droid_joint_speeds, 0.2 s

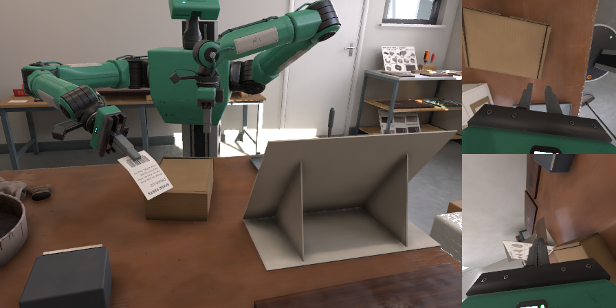R joints 93 27 -93 77 -66 28 -114, 785 20 962, 44 78 -45, -21 -40 -89, 0. L joints 130 34 -121 111 119 -74 -20, 517 140 959, 1 0 -100, -100 -9 -1, 26. Torso joints 483. Base. Camera 1449 302 1246, -93 -9 -37, -11 99 2

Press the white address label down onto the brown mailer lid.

[-0.42, 0.03, 0.64, 0.24, 0.48, 0.82, -1.07, 0.99, -0.03, 0.00, -0.02, 0.01, -0.03, 0.03, 0.01, 0.76, 0.019, 0.000, 0.000, 0.00]
